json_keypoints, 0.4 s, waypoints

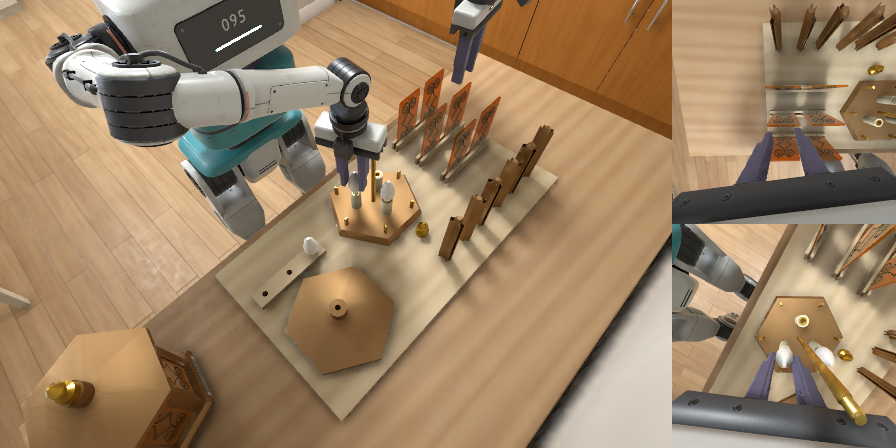R 379 54 130, 0 0 -100, 91 42 0, 31. L 373 405 211, 0 0 -100, 18 -98 0, 40. Base. Camera 763 -265 781, -43 29 -85, 66 75 -8
{"right": {"points": [379.2, 53.7, 250.5, 356.3, 43.2, 130.4, 402.2, 64.6, 130.5]}, "left": {"points": [373.8, 404.9, 331.3, 378.8, 375.3, 211.3, 368.0, 434.5, 211.4]}, "base": [0.0, 0.0, 0.000]}

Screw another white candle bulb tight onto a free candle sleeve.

{"right": {"points": [378.7, 53.3, 248.0, 356.1, 47.3, 128.0, 401.3, 59.4, 128.0]}, "left": {"points": [373.8, 405.1, 331.1, 378.8, 375.5, 211.1, 368.0, 434.7, 211.1]}, "base": [-0.2, 0.0, 0.000]}
